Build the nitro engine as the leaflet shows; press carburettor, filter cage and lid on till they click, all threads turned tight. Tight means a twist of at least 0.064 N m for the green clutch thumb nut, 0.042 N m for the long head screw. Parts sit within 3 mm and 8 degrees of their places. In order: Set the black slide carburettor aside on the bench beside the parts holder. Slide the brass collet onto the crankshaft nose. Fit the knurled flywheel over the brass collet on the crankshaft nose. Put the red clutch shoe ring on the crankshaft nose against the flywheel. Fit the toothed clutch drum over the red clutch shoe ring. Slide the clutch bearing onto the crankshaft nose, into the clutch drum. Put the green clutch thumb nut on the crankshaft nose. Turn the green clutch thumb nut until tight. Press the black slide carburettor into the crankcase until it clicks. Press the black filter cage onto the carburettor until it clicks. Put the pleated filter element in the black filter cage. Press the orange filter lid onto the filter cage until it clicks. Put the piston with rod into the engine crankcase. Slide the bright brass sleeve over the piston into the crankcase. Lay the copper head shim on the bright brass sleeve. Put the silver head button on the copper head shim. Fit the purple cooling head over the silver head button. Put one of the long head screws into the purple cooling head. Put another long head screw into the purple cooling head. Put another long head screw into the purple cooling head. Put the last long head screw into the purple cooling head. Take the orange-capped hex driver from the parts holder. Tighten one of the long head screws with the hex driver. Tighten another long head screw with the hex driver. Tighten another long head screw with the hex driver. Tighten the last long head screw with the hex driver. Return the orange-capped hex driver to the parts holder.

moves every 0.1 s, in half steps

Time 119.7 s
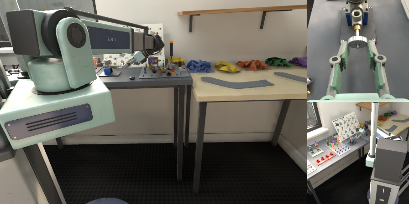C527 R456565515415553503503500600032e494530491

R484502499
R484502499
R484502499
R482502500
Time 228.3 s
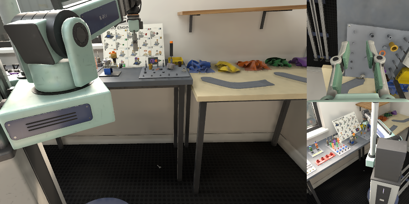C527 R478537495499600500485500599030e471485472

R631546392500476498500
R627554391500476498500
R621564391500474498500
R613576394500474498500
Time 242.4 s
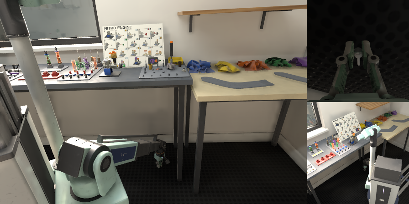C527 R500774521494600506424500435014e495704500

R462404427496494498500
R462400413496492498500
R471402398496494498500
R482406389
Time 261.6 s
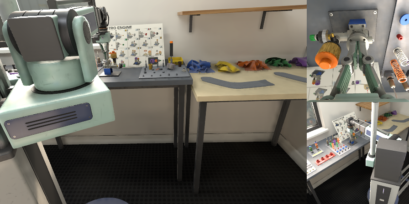C527 R429551516500600501400500503001e431496491

hold
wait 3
R500502500
R500506500
R500510500
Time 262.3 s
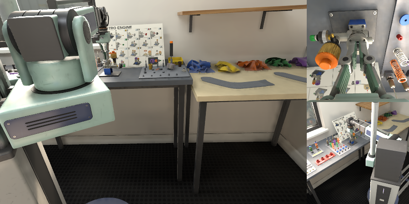C527 R429550516500600501400500503004e431496490

R500514500
R500518502
R500522502
R500522502
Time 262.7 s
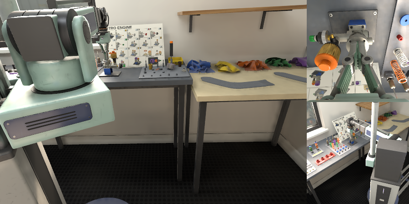C527 R429551516500600501400500503000e431496491

hold
R500502502
hold
hold
hold
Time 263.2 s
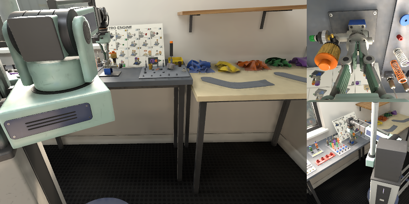C527 R429551516500600500400500503004e431496491

hold
hold
R500496500
R502484500500502500500
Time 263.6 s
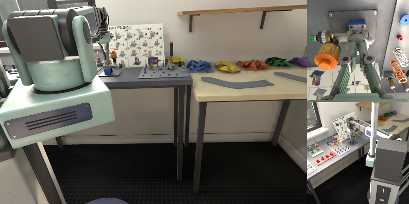C527 R429551516500600501400500503004e431496491

R502460500500510500500
R504432502500518500500
R510408503500532500500
R521396506500542500535
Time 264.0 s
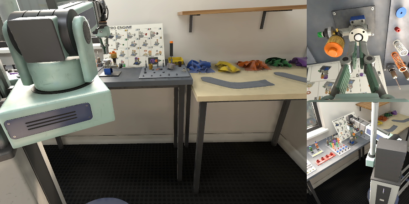C527 R430541516500600501401500514004e431489491

R541412511500552500500
R566442516500556500500
R592488522498560500500
R613526526498560500500
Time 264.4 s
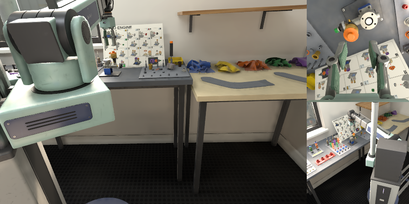C527 R440532518500600500409500542039e438480493

R627554531500560500500
R635566532500560500500
R637570534500560500500
R639570532500560500500
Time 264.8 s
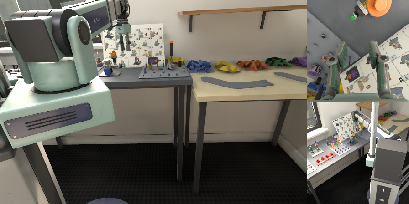C527 R460542524499600500427499569039e455487498

R639572534500560498500
R637570532500560498500
R631570531500558498500
R621568530500554498500
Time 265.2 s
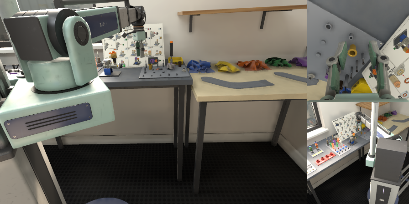C527 R481553529500600500452500588039e473496504

R598564524500542500500
R574560518500532500500
R545548510
R522536504
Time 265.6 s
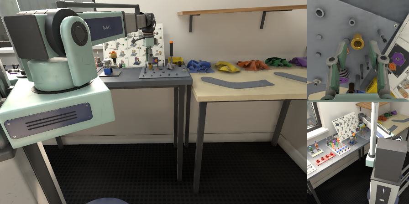C527 R493562531499600500468500595039e484504508

R508522501502504498500
hold
hold
hold
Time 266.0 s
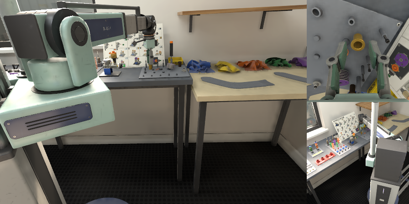C527 R493564531500600500469500595039e485507508

hold
R500504500
R500508500
R500512500
R500512500
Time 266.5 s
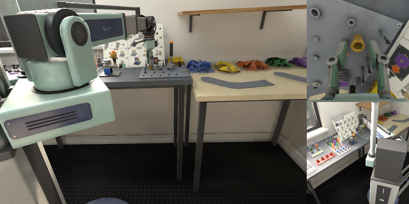C527 R493565531500600501469500595039e485508507

hold
R500504500500500500461
hold
hold
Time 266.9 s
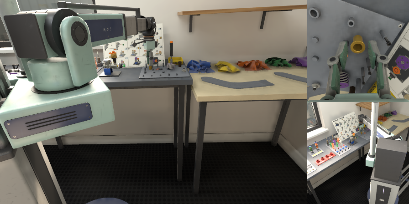C527 R493566531500600501469500595030e485508507

hold
hold
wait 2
R496494498
R490484497
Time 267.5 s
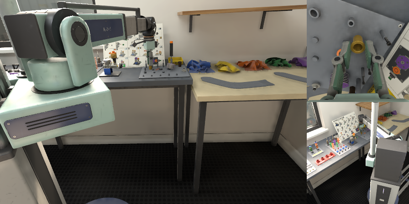C527 R493565531500600501469500595025e485508507

R473464494500504500500
R451444490500508500500
R423424487500512500500
R398410485500514500500
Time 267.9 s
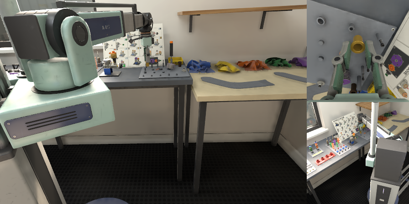C527 R487558530500600501472500596025e479502506

R381404488498516500500
R371400493498518500500
R365402500500518502500
R364402502500518502500
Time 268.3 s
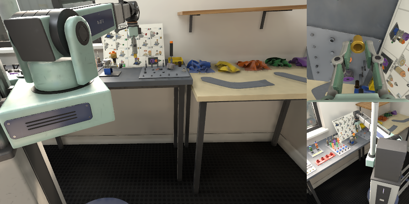C527 R471545529501600500479500598025e463490505

R364404502500518502500
R365410500500518502500
R373436489500518500500
R383468474500518500500
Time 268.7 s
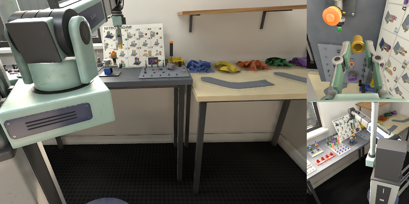C527 R448529529500600500490500599025e446478504

R400514452498518500500
R416552435500518502500
R436574433500516502500
R451578442500512502500
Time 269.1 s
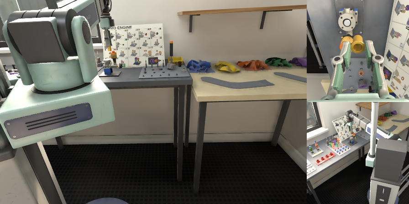C527 R433534521500600500499500600025e434482496

R468562461
R482544477
R493524491500502500500
hold
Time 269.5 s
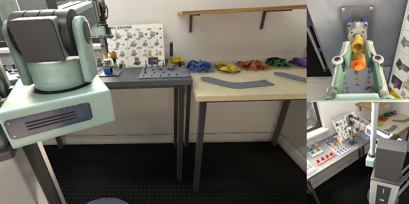C527 R429542516500600500503500600025e431489491

hold
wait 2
R500502500
R500506500
R500510500
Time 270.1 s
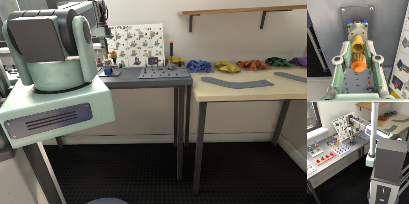C527 R429543516500600500503500600025e430490491

R500514500
R500514500
R500516500
R500516500
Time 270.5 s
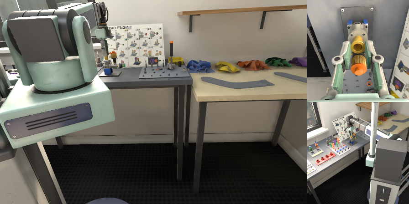C527 R429545516500600500503500600025e430492491

R500516500
R500516500
R500516500
R500516500
